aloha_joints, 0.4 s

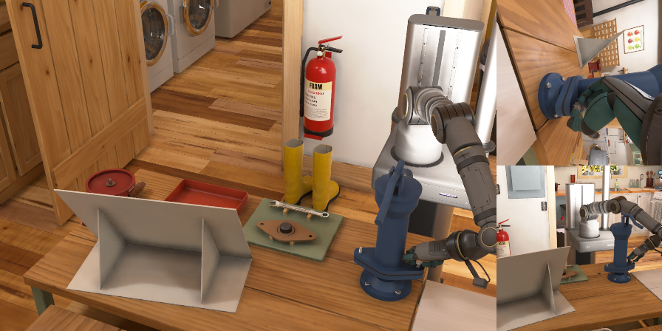R joints -22 66 10 54 131 -103 -79, 503 91 79, -43 -31 -85, 31 -93 18, 6, tips 15 25 90, 15 50 91, 5 37 62. Torso joints 565. Base. Camera 1649 198 1035, -77 -36 -53, -41 91 -2
[-0.385, 1.144, 0.176, 0.937, 2.287, -1.791, -1.376, 0.07, 0.015, 0.025, 0.090, 0.015, 0.050, 0.091, 0.005, 0.037, 0.062, 0.565, 0.000, 0.000, 0.000]

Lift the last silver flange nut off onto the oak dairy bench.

[-0.375, 1.020, 0.194, 1.154, 2.234, -1.629, -1.367, 0.00, 0.015, 0.032, 0.088, 0.016, 0.044, 0.088, 0.005, 0.037, 0.059, 0.565, 0.000, 0.000, 0.000]
